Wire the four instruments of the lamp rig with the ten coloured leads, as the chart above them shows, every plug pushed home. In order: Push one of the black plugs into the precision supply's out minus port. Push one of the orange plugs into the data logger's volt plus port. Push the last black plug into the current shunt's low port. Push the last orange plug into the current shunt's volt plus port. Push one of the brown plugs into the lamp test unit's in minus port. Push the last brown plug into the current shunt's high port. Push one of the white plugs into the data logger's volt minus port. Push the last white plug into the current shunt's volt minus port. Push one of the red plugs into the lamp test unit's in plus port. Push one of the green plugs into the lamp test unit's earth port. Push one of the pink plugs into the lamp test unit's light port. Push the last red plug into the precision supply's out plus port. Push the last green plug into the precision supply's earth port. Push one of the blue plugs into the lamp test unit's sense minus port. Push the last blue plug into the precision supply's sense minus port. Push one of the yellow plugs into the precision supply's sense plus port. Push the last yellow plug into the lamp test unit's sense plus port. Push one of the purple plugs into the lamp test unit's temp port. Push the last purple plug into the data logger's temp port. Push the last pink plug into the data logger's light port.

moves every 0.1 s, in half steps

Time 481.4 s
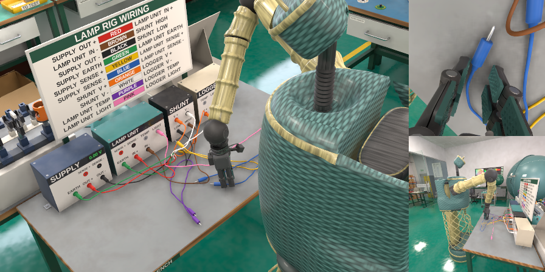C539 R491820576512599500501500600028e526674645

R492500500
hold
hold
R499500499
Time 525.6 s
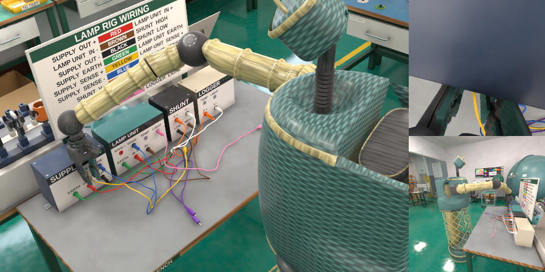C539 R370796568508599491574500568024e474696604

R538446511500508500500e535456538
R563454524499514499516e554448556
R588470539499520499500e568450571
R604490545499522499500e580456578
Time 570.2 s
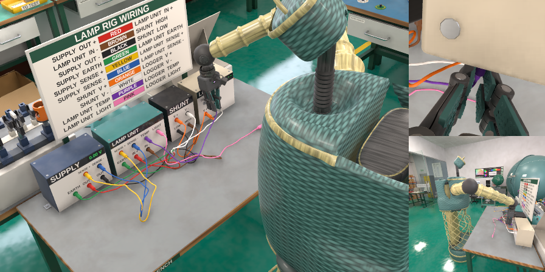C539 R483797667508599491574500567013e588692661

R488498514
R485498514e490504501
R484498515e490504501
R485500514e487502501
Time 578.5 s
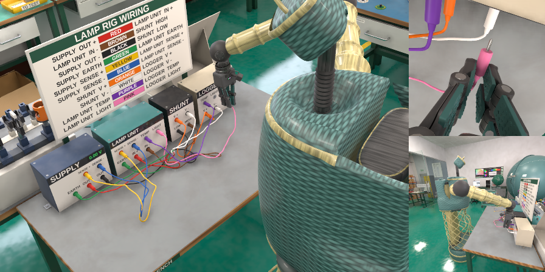C539 R499797672508599491574500567013e603694659

hold
R488500511501498499500
R479500522503498500500
R476498522501498501500
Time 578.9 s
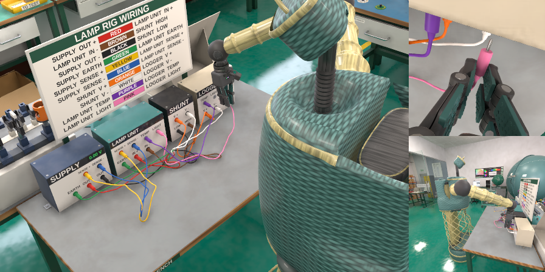C539 R496797675508599492573500568013e600693660

R481498518
R484498515
R485500514
R485498514
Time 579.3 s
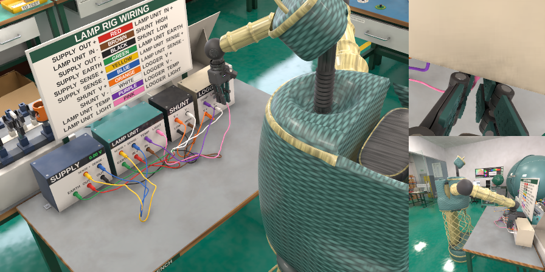C539 R493797678507599492573500568013e596692660

R485498514
R485498514
R485500514
Re496506501
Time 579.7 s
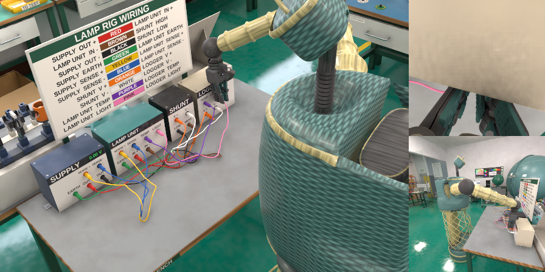C539 R491797680508599491573500568013e593692660

R494498505
R496498504
R497498503
hold
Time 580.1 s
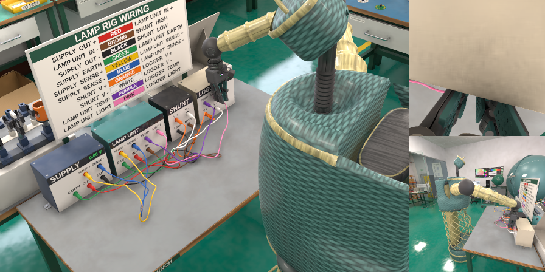C539 R491797680508599491573500568013e594693660

hold
R499498499
R500498497
hold
R500498497
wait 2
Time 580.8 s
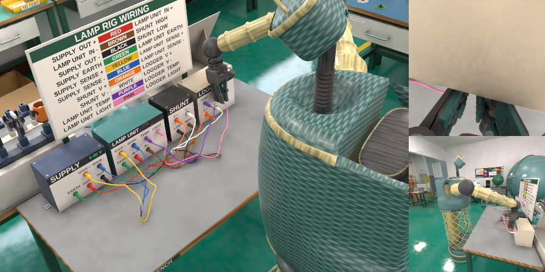C539 R491797680507599492573500568013e594693660

R500498497500500500511
hold
hold
hold
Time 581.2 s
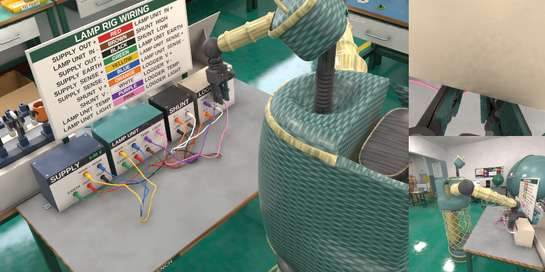C539 R491797680507599492573500568024e594693660

hold
hold
R502480496
R507464490
R524458478501500501500
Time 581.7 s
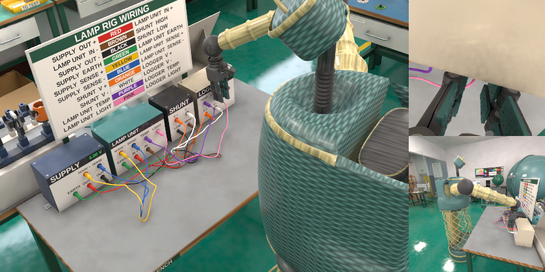C539 R492794679507599492573500568024e596691660

R540464463504500504500e567502490
R559482449507500505500e590516485
R571500438508500506500e601524480
R573508435505500506500e606534476
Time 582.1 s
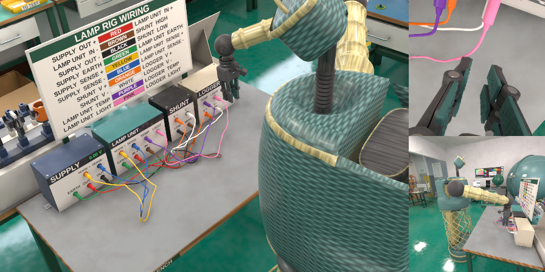C539 R504790669503600497573500568024e615694657

R569508436505502506500
R559504446
R547500457501500501500
R532496470
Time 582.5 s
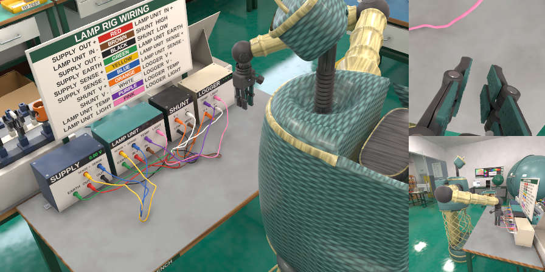C539 R517790658500600500574500568024e632701651

R521496481
R509498492
R502500496
hold
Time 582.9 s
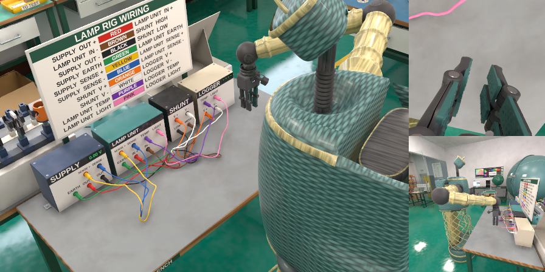C539 R520790655500600500573500568024e636703650

hold
hold
hold
hold
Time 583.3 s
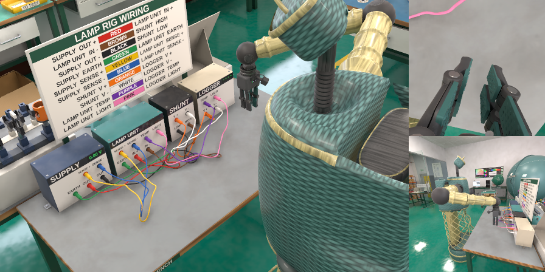C539 R520790655500600500573500568024e636703650

hold
hold
hold
hold
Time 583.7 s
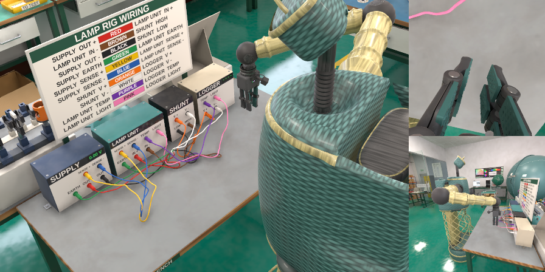C539 R520790655500600500573500568024e636703650

done
